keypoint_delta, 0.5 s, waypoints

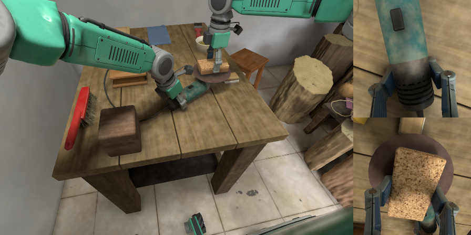R 139 361 567, 0 100 -1, 20 -1 -98, 60. L 6 447 454, 28 93 24, 66 0 -75, 49. Camera 468, 0 77 64, 100 0 0

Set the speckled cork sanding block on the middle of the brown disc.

R500510500495499528505501476 L500500500520500475479500523
